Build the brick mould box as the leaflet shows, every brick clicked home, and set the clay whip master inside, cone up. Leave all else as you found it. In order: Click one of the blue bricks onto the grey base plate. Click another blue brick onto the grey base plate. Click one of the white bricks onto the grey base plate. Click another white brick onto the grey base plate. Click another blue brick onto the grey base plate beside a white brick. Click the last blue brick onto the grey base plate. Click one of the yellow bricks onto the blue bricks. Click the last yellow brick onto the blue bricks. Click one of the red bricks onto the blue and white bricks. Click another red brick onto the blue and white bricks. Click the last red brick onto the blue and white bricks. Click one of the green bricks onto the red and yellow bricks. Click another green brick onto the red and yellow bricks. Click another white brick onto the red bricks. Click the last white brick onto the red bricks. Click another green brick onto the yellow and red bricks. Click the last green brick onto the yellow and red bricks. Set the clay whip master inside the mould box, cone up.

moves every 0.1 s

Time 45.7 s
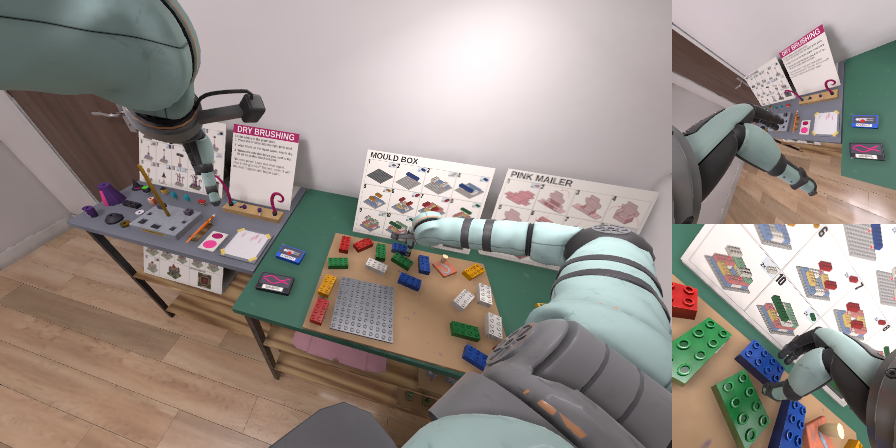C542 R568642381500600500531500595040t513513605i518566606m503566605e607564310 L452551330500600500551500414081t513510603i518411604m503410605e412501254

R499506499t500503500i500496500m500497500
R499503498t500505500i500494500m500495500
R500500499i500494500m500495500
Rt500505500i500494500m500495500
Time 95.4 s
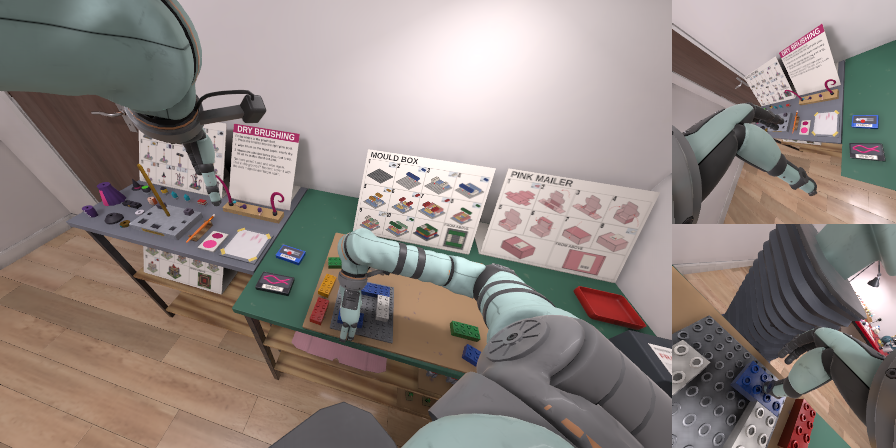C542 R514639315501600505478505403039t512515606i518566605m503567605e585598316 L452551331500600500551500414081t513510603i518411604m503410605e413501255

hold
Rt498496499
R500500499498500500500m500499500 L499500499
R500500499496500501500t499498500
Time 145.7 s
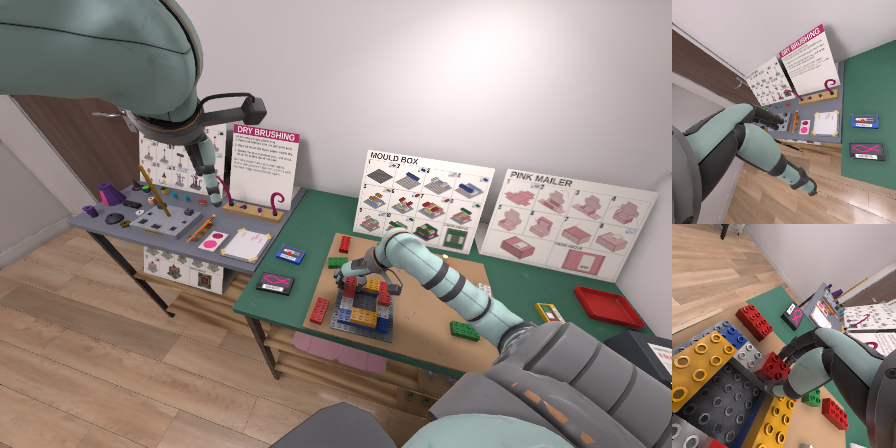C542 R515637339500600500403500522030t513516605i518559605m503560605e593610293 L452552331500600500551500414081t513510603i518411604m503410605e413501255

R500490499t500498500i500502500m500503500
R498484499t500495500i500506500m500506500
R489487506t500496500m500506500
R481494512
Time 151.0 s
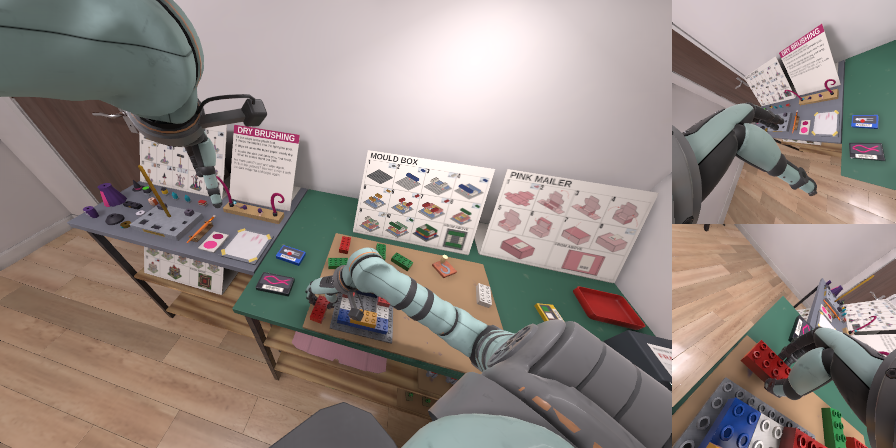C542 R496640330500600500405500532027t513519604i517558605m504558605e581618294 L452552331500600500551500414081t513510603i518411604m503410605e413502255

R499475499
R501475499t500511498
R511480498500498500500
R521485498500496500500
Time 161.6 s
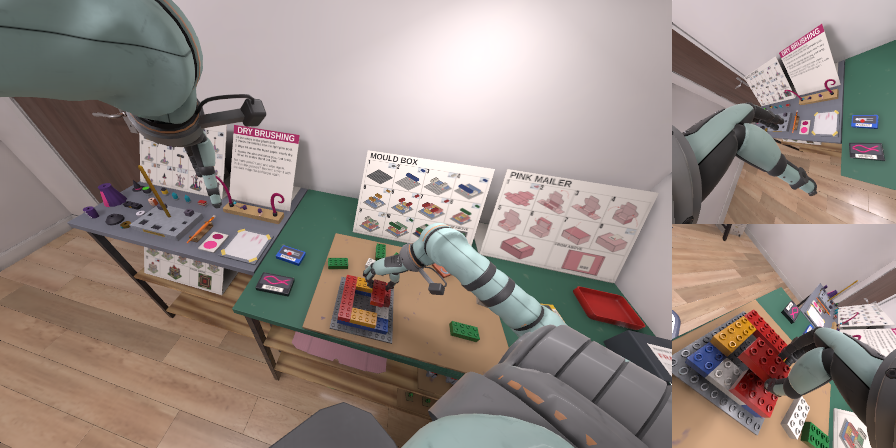C542 R534628334500600501403500523027t513519605i517558605m504558605e606603280 L452552331500600500551500414081t513510603i518411604m503410605e412502255

R509501470e509498472
R506502482e504500481
R503503491
R501503496
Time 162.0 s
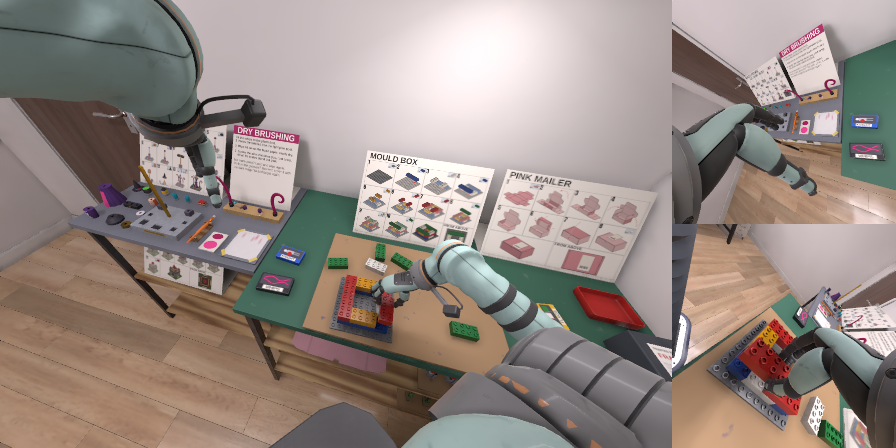C542 R537630325500600501403500523027t513519605i517558605m504558605e609603271 L452552331500600500551500414081t513510603i518411604m503410605e412502255

R500502498
R500501499
hold
Rt500512498i500494499m500496500
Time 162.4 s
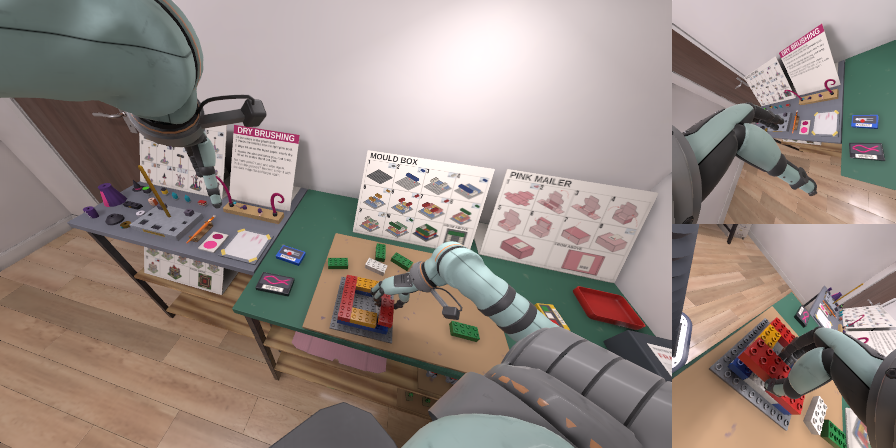C542 R537631325500600500403500522027t513519605i517558605m504558605e609603270 L452552331500600500551500414081t513510603i518411604m503410605e412502255

hold
hold
hold
R498500499500498500500
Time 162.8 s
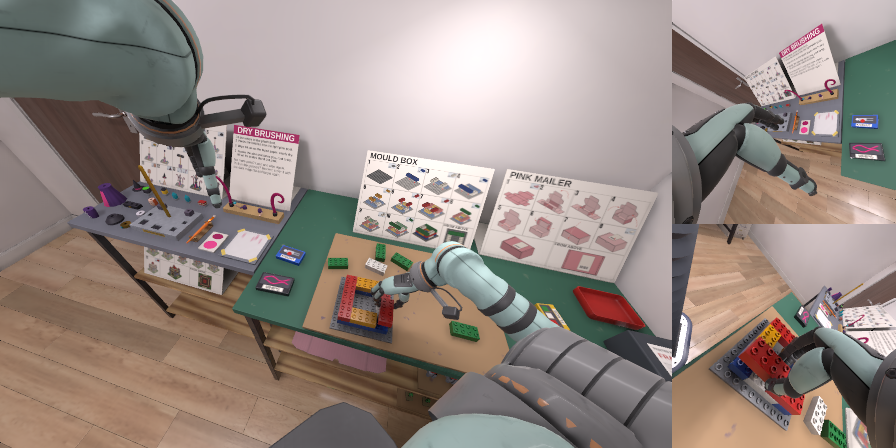C542 R537631325500600500403500522027t513519605i517559605m503559606e609603270 L452552331500600500551500414081t513510603i518411604m503410605e412502255

R498503498500496500500
R498505499
R499506499
R499507500
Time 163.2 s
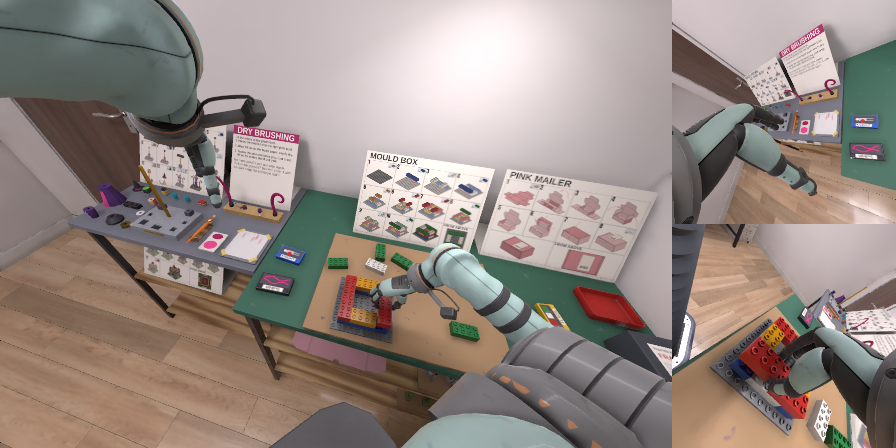C542 R537634325500600500402500519027t513519605i517559605m503559606e608604270 L452552331500600500551500414081t513510603i518411604m503410605e412502255

R498507501
R498505500
R499503499
R500502499
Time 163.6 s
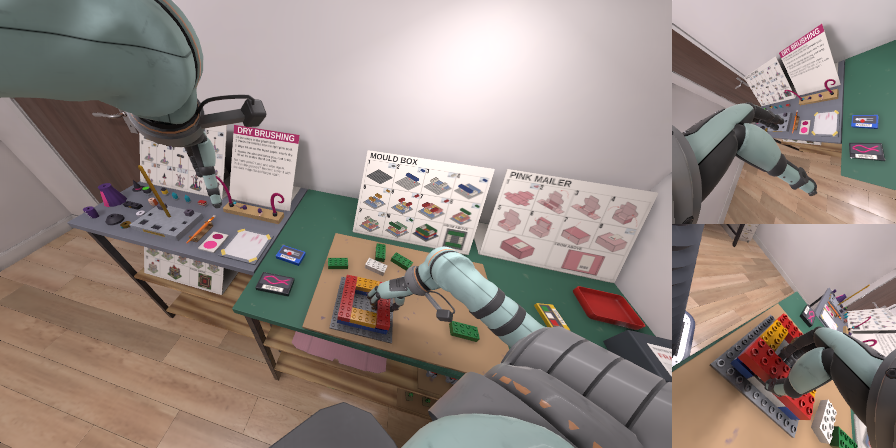C542 R536637325500600500402500519027t512519605i517559605m503559606e606606270 L452552331500600500551500414081t513510603i518411604m503410605e412502255

R500501499
R500501499
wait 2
R500501499
hold
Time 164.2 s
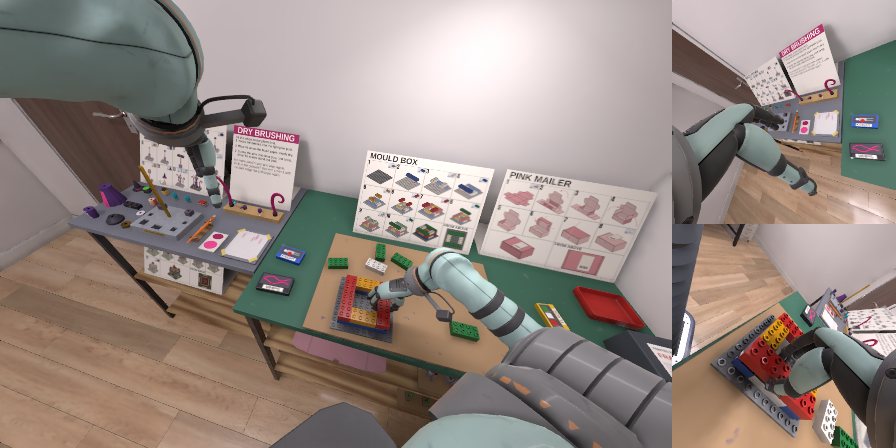C542 R536637325500600500402500519027t512519605i517559605m503559606e606606270 L452552331500600500551500414081t513510603i518411604m503410605e413502256

hold
R500499499
R500497499
R500497499
R500498499500501500500
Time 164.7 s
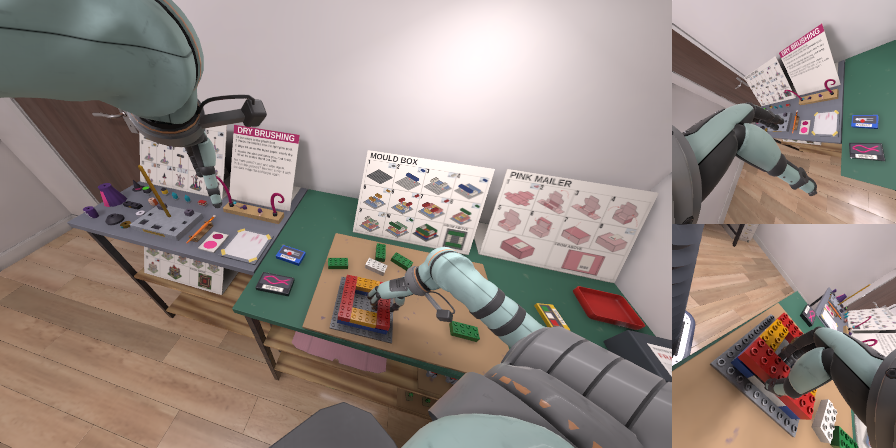C542 R536637325500600500402500519027t512519605i517559605m503559606e606606270 L452552331500600500551500414081t513510603i518411604m503410605e413502255

R500499498
R500501498
hold
R500500499
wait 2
R500501499
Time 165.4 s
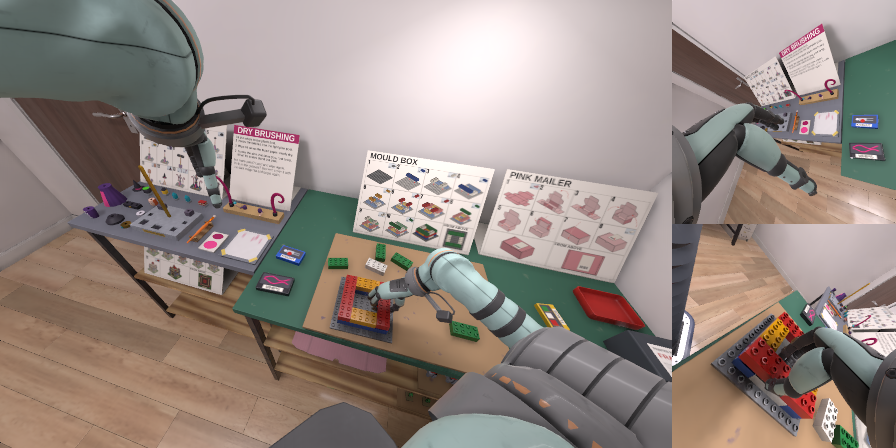C542 R536637325500600500402500520027t512519605i517559605m503559606e606606269 L452552331500600500551500414081t513510603i518411604m503410605e413502255

R500502499t501508498i500495499m500496499
R500501499t500503500i500498500m500499500
R500499499t500499500i500501500m500501500
R500498499t500499500i500501500m500502500e498503499
R500496499t500498500i500502500m500502500
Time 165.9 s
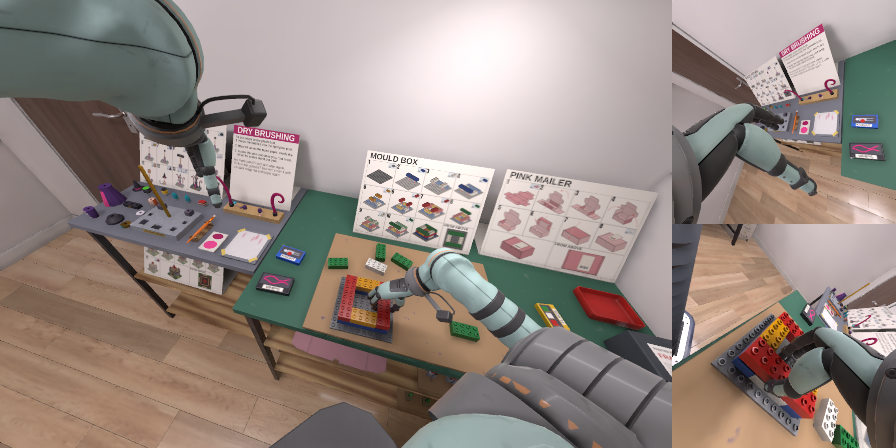C542 R536637325500600500402500520030t512517605i517560606m503560606e606606269 L452552331500600500551500414081t513510603i518411604m503410605e413502255

R500489498t500498500i500502500m500502500
R501483496t500495500i500506500m500506500
R510487487t500495500i500506500
R519494480i500504500m500504499
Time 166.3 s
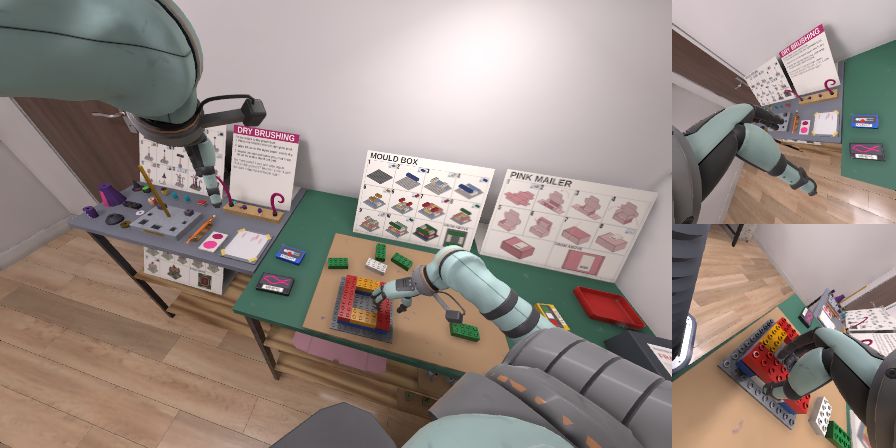C542 R540632322500600500402500520040t512513605i517566606m503566606e609603268 L452552331500600500551500414081t513510603i518411604m503410605e413502255

R514498484t501499500i500501500
R505500493
R500503499e496505497
R499505500
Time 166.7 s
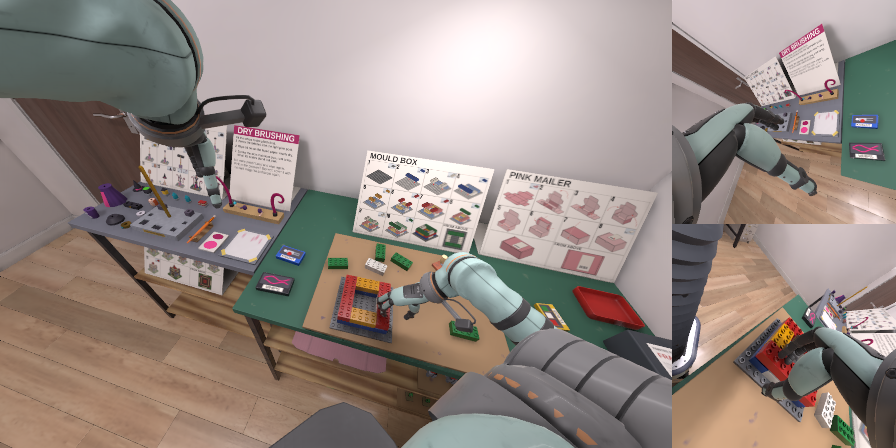C542 R542634320500600500402500520041t513512605i517566606m503566605e610602262 L452552331500600500551500414081t513510603i518411604m503410605e412502256

R499507499
R500510498
R501515499
R501518500i501502500
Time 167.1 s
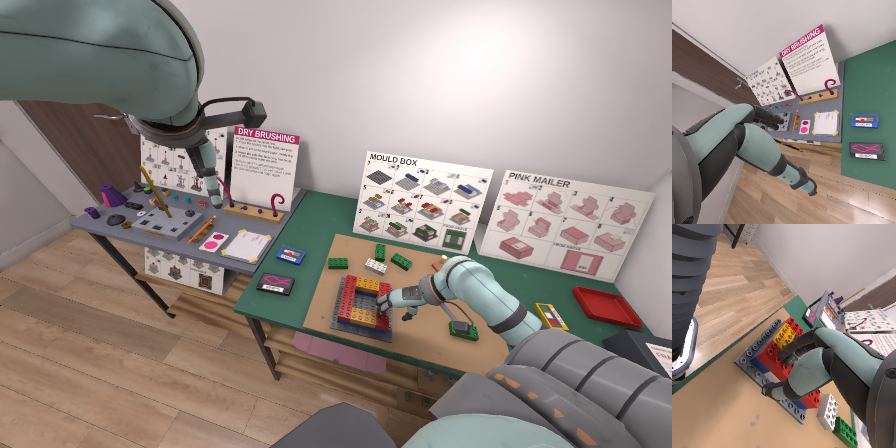C542 R542636320498600501402497520038t513512605i517563605m503563603e609604261 L452552332500600500551500414081t513510603i518411604m503410605e413502257

R501517500m501504502
R500499501500500499500t500501499m501504503
R500499501499500499500
Rt500501500i501503501m501503503
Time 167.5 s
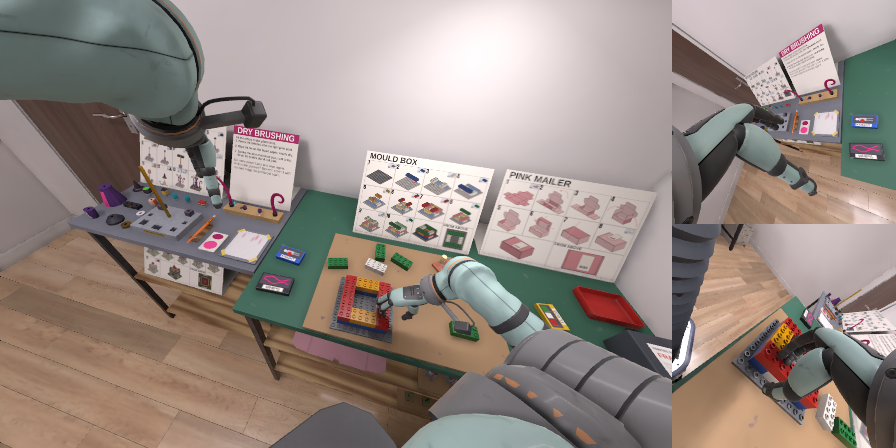C542 R541635320496600501402496520038t513513604i518564605m504563605e608604259 L452552331500600500551500414081t513510603i518411604m503410605e412502256

Rm500504502
hold
R499501499500500499500m499505502
Ri500504501
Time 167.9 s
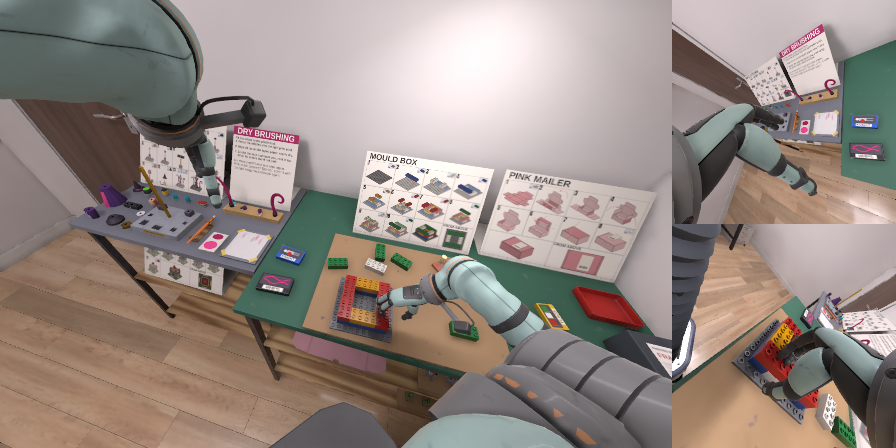C542 R541635320496600501402496520038t513514605i518564605m504564606e609604260 L451552331500600500551500414081t513510603i518411604m503410605e412502256

R500500499
R501499499m499506502
Rm499505501
R500499499500500498500t500499500i500504500m499506500
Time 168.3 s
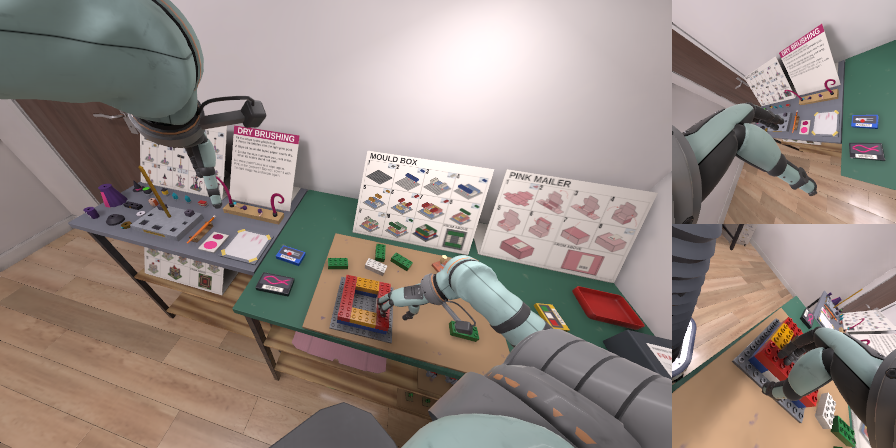C542 R542635320497600501402497520040t513514605i518566606m503566607e609603260 L452552331500600500551500414081t513510603i518411604m503410605e412502256

R500499499499500496500
R500496499499499496500i500503499
R499491499m500504500
R499488508t500498499m500504499
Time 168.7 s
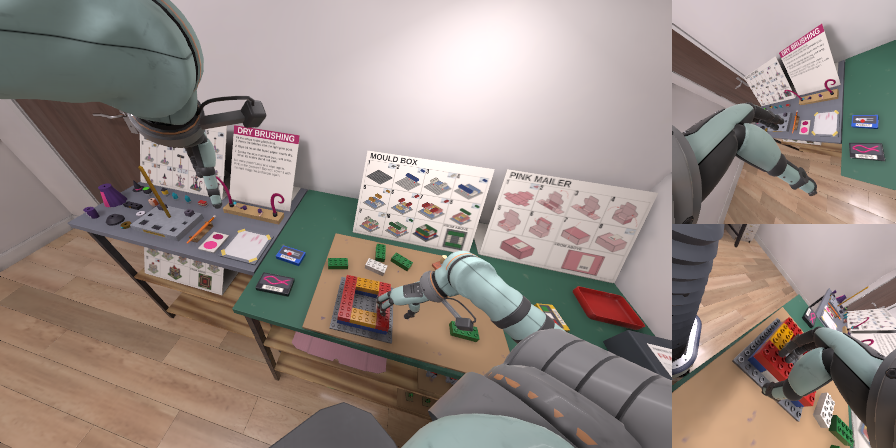C542 R542632320501600500402501519044t513513605i518569605m503570606e611601263 L452552331500600500551500414081t513510603i518411604m503410605e412502255

R500489521t500498500i500499500m501498499e499498524
R502494536t500499500i500498500m501497499
R502497549m500496500
R502498557m500498500e487499546
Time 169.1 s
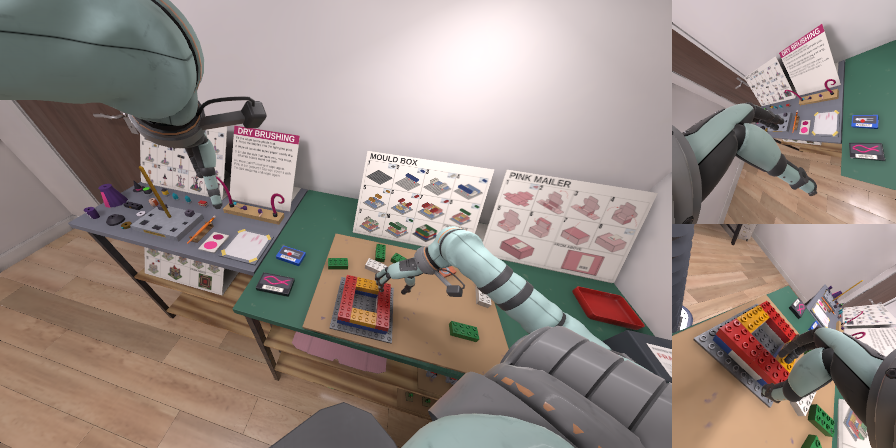C542 R543631338501600500402501519044t513512605i518568605m503568605e610600277 L452552331500600500551500414081t513510603i518411604m503410605e412502256

R502498561e482500547
R501498561e479498547
R501498561e476497546
R502501556501501500500
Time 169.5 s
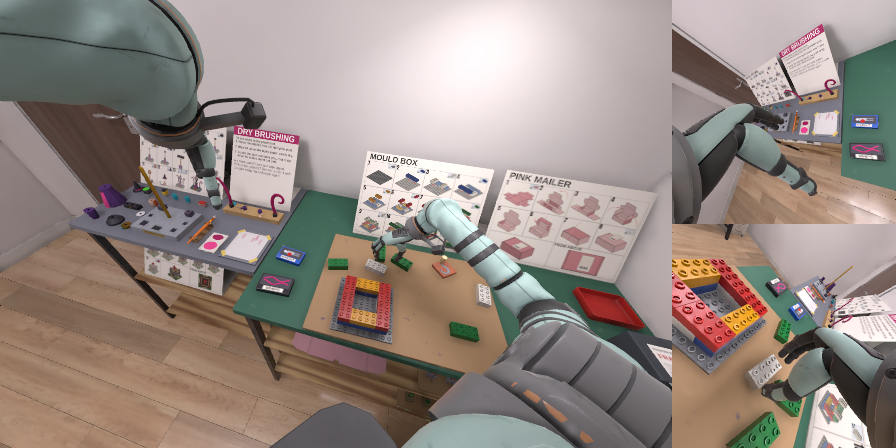C542 R544631365500600499402501519043t513512605i518568605m503567605e601599298 L452552331500600500551500414081t513510603i518411604m503410605e412502255

R502505548
R501508535
R500509522
R500505511
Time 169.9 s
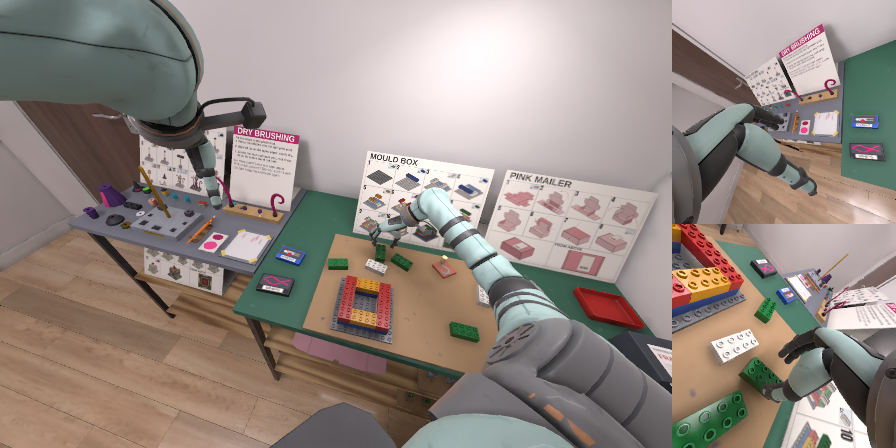C542 R545635379500600499402500520043t513512605i518568605m503567605e592598309 L452552331500600500551500414081t513510603i518411604m503410605e412502255

hold
hold
hold
hold
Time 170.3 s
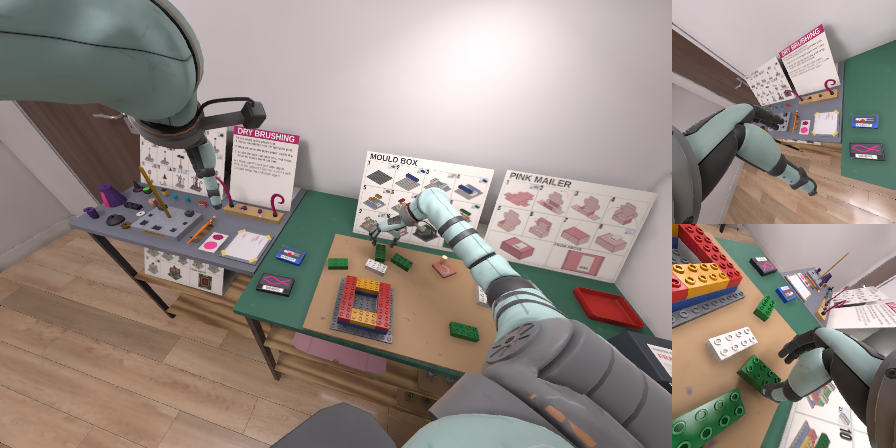C542 R545635380501600500402501520043t513512605i518568605m503567605e591598310 L452552331500600500551500414081t513510603i518411604m503410605e412502255

R499507498
R499515498
R499515499
R500513499
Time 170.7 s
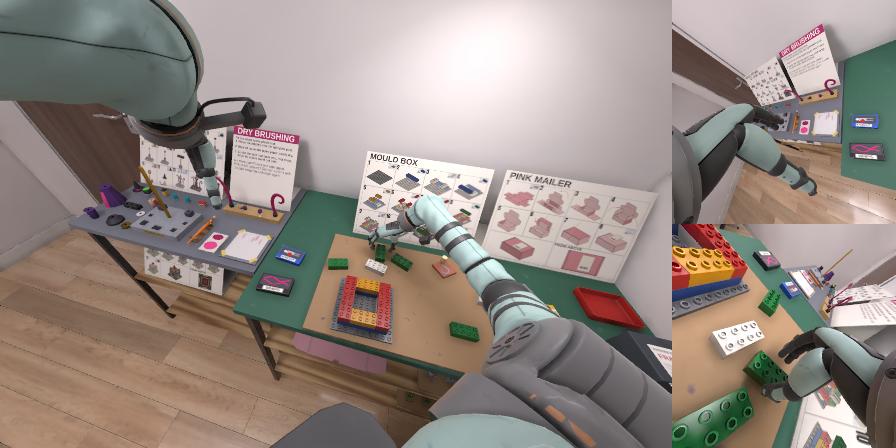C542 R544641380500600500402500520043t513512605i518568605m503567605e590601309 L452552331500600500551500414081t513510603i518411604m503410605e412502255

R500509498
R500506498501500500500t500502500i500497500m500497500
R500503499t500505500i500495500m500495500
R500501499i500495500m500495500
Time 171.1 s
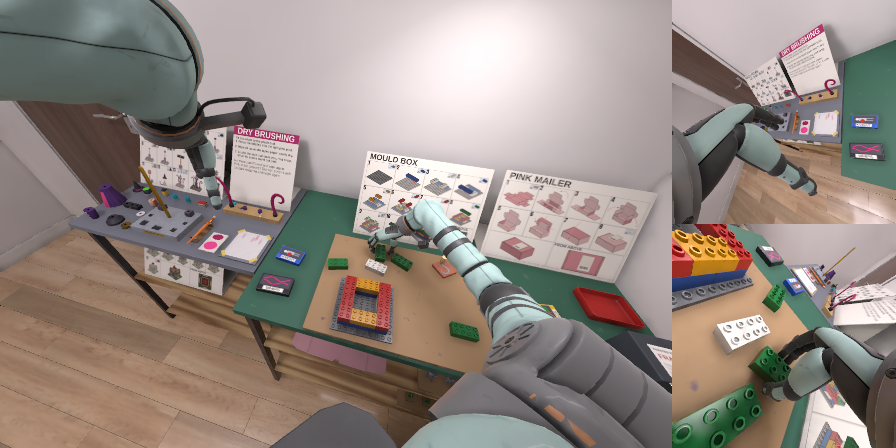C542 R545645380500600500402500520037t513514605i518564605m504564605e588602308 L452552331500600500551500414081t513510603i518411604m503410605e412502255

Rt500504500i500495500m500495500
Rt500504500i500495500m500495500
Rt500504500i500495500m500495500
Rt500504500i500495500m500495500
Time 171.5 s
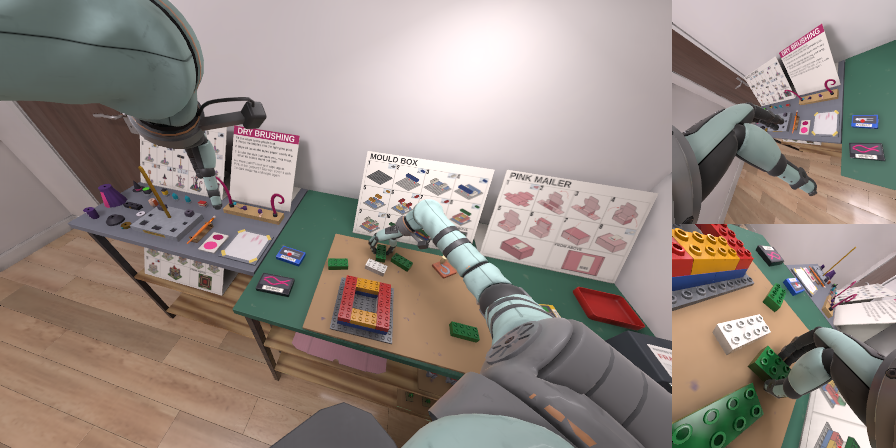C542 R545645380500600500402500520029t513517605i518559606m504559606e588603308 L452552331500600500551500414081t513510603i518411604m503410605e412502255

Rt500501500i500499500m500499500
R499497499t500506499i500497499m500499499
R499494499t500511498i500495499m500498499
R500489498t501512497i500494498m500497498
R500484498t501512497i500492498m500495498
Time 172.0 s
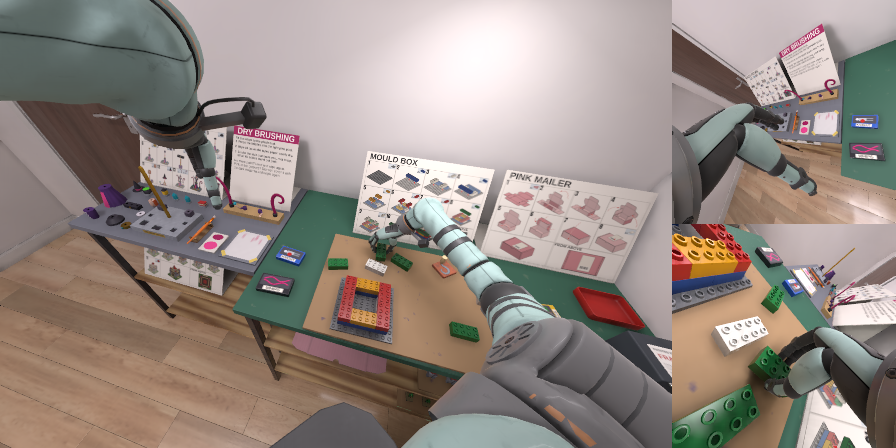C542 R545643380500600500402500520027t513519605i518559605m503559605e589602308 L452552331500600500551500414081t513510603i518411604m503410605e412502255

R499482498500501500500
R496482494500507500500m500495499e505499496
R493485488500514500500
R489487482500521500500
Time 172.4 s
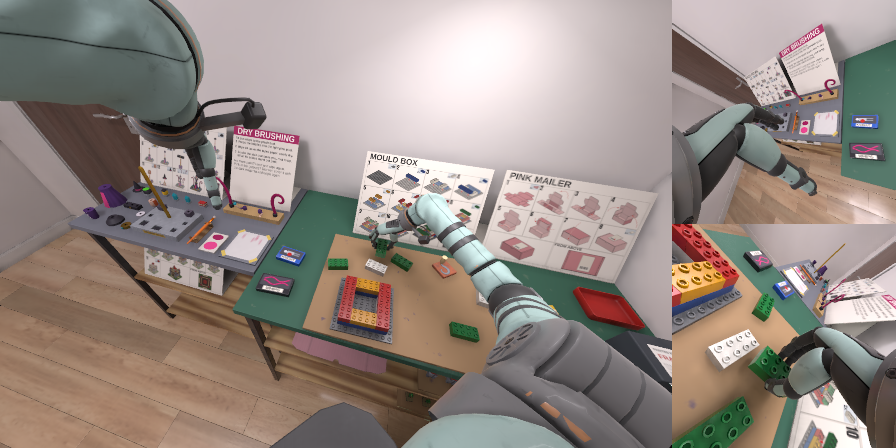C542 R543636377501600500405501530027t513519604i518558605m503559605e593601306 L452553331500600500551500414081t513510603i518411604m503410605e412502255

R485488478500527501500
R484489475500531501500e510508479
R483489474500532500500e505510482
R482489474500532500500e500510487
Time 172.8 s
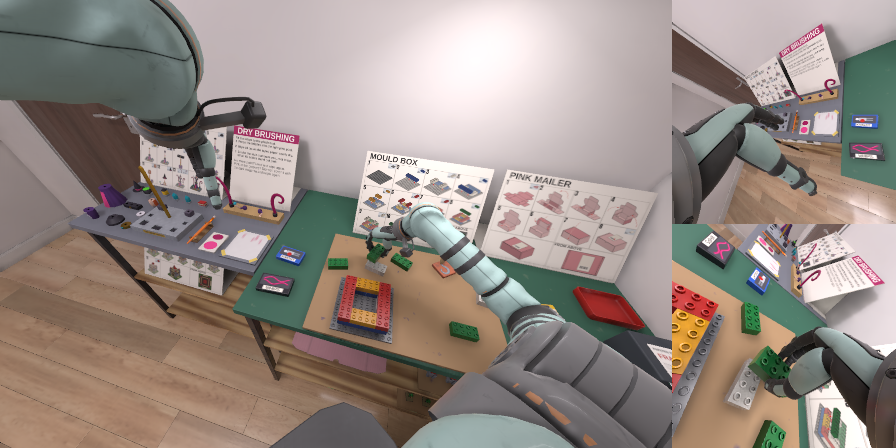C542 R536632368501600500427501569027t513519604i518558605m503559605e597604297 L452552331500600500551500414081t513510603i518411604m503410605e412502255

R482489474500533501500e494511492
R483493475499533501500e487515495
R483496475499533500500e478520498
R483497474500533500500e469524499
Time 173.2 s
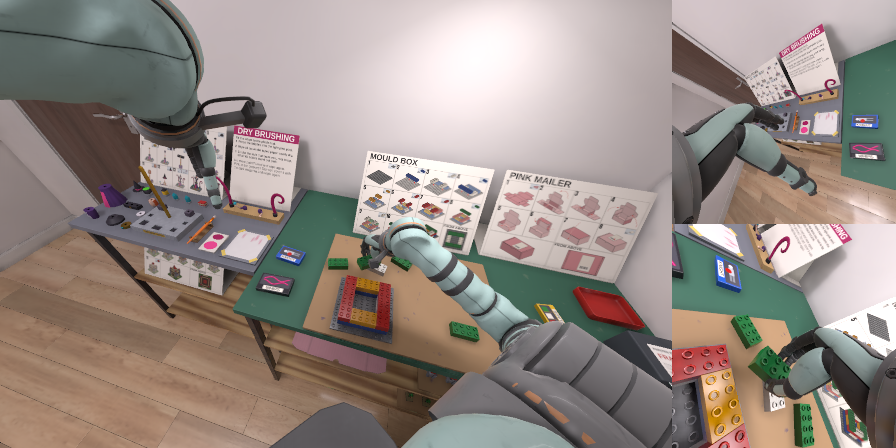C542 R529629357501600500469501595027t513519604i518558605m503558605e592610294 L452552331500600500551500414081t513510603i518411604m503410605e412502255

R483497475500533500500e460528496
R484497478500529500500e454529493
R486497481500524500500
R490498486500517500500
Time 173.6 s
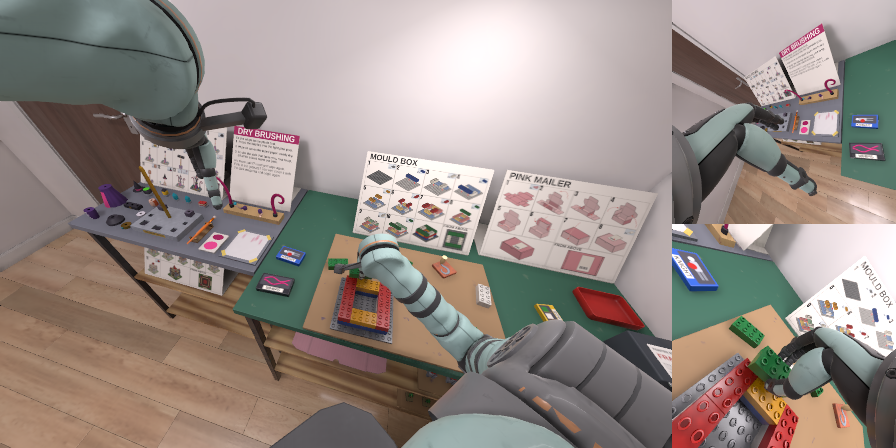C542 R522628348500600500513500599027t513519604i518558605m503558605e574623290 L452553331500600500551500414081t513510603i518411604m503410605e413502255

R494499491499511499500
R497501495
R499503498500501500500
R501503499500500500500
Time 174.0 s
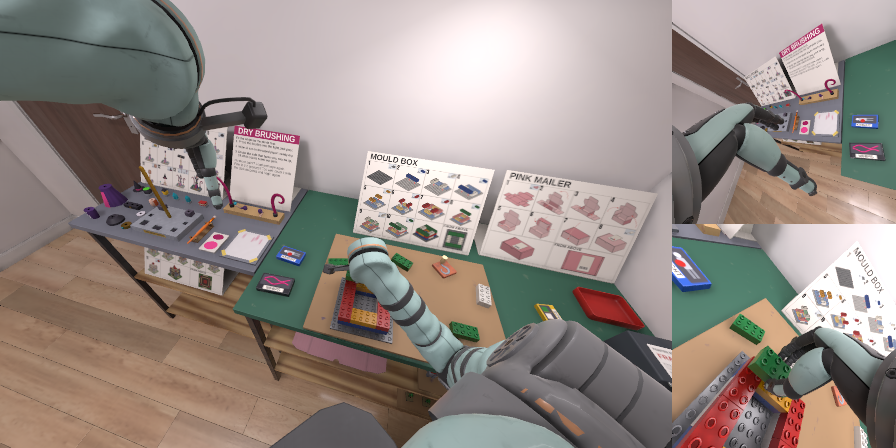C542 R521629346500600500523500597027t513519604i518558605m503558605e567626287 L452552331500600500551500414081t513510603i518411604m503410605e413502255

hold
hold
R499499499
hold
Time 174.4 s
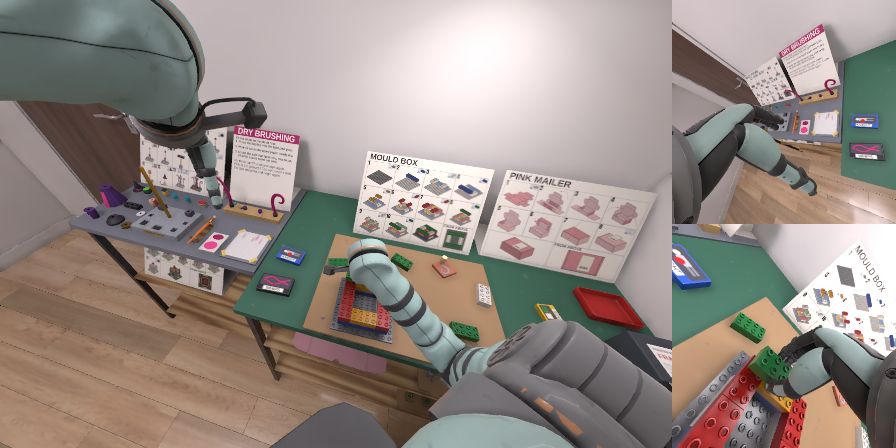C542 R521630346500600500523500597027t513519604i518558605m503558605e567626287 L452552331500600500551500414081t513510603i518411604m503410605e413502255

hold
hold
R499502498500499500500
R499506497
R500505497
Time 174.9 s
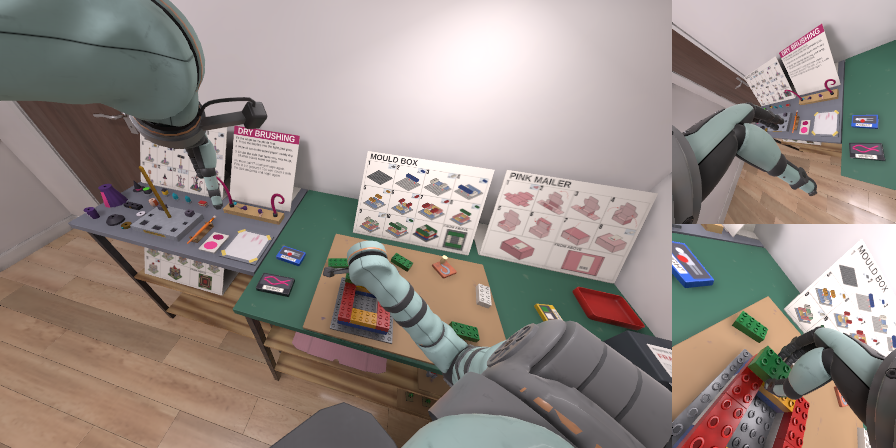C542 R521632345500600499522500598027t513519604i518558605m503558605e569625287 L452552331500600500551500414081t513510603i518411604m503410605e413502255

R500503498e509496503
R499502499e508496504
R500501499e504498502
R500501499e502500501
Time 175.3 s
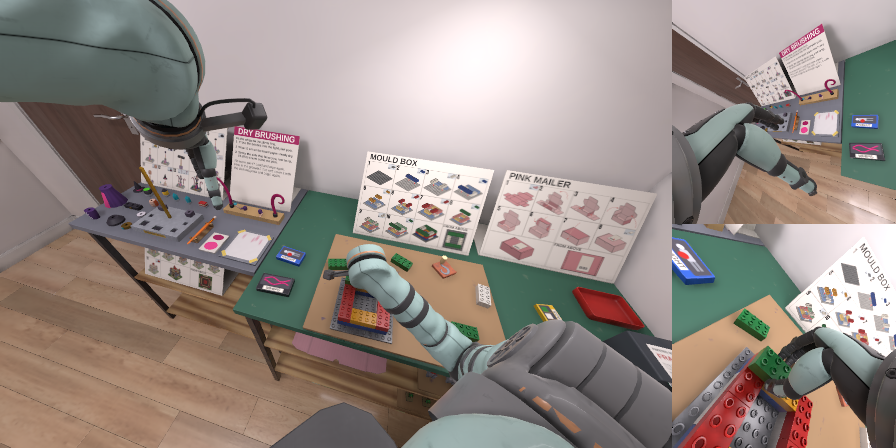C542 R521633345500600500522500598027t513518604i518558605m503558605e572624288 L452553331500600500551500414081t513510603i518411604m503410605e413502256

Re502500500
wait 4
R500501499
hold
hold
R500499499
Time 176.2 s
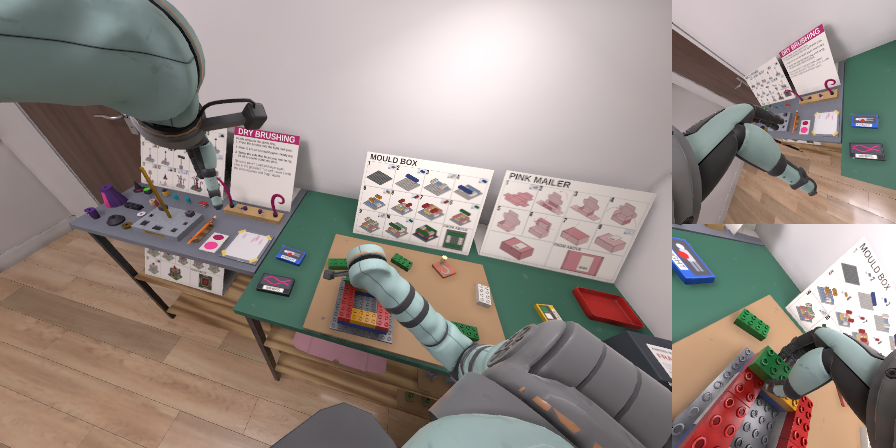C542 R521633346500600500522500598027t513518604i518558605m503558605e572624289 L452553331500600500551500414081t513510603i518411604m503410605e413502256

R500497499
R500497500
R500498500
R500500499
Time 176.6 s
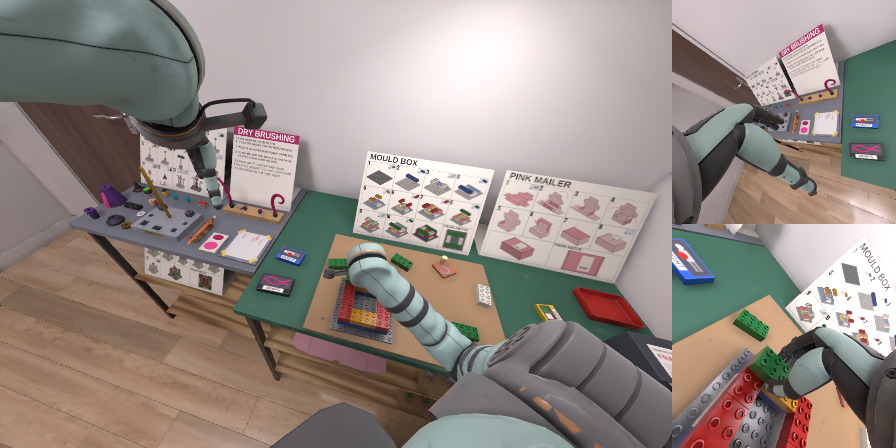C542 R521633346500600499522501598027t513518604i518558605m503558605e571624288 L452553331500600500551500414081t513510603i518411604m503410605e413502255

R500501498501499500500
hold
hold
R500500499
hold
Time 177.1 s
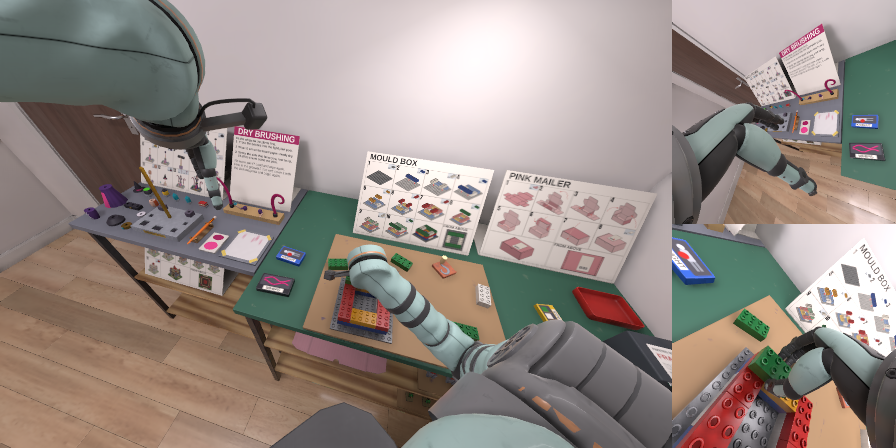C542 R521633346500600500521500598027t513518604i518558605m503558605e573624289 L452553331500600500551500414081t513510603i518411604m503410605e413502256

hold
R500501499t503520495i499488497m500493498
Rt504530490i499481494m501489497
R500502499t504532488i499480493m501489496
R499503499i499480493
R499505499t504532487
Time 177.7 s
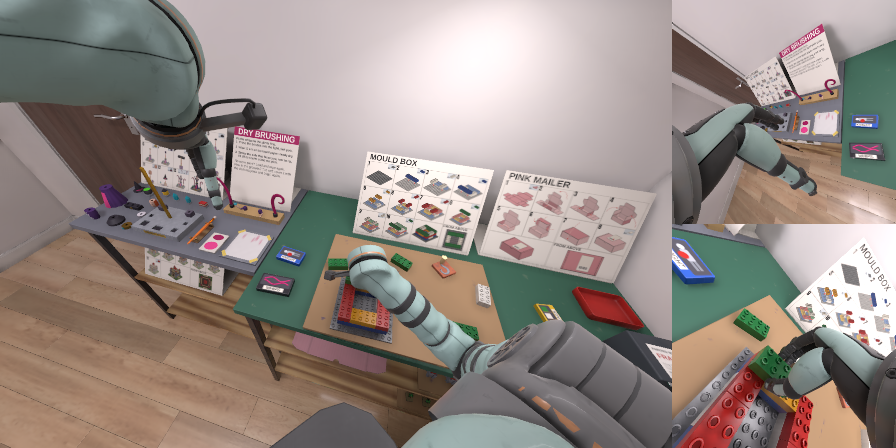C542 R521634346500600500521500598025t513519604i518557605m504557605e573624289 L452553331500600500551500414081t513510603i518411604m503410605e413502256

R500508499
R500510499t504532488
R499512499t503531488
R499511499
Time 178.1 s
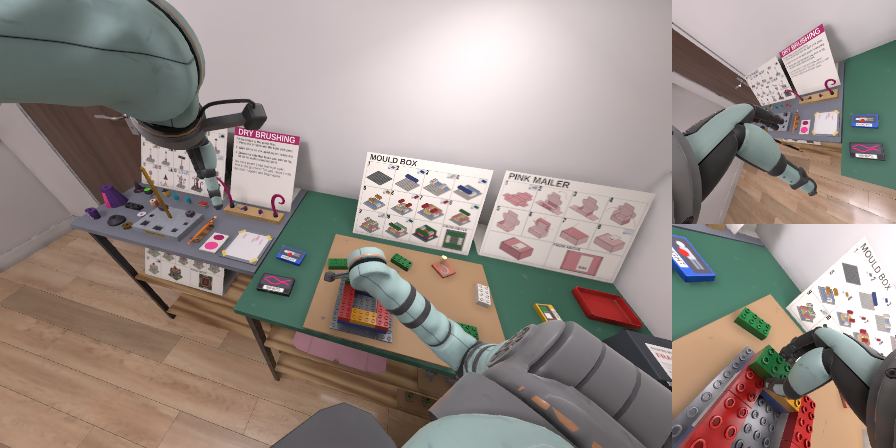C542 R521635346500600501521499598025t514519604i518557605m504557604e574623290 L452553332500600500551500414081t513510603i518411604m503410605e413502257

R500512499
R500510499499500500500
hold
hold
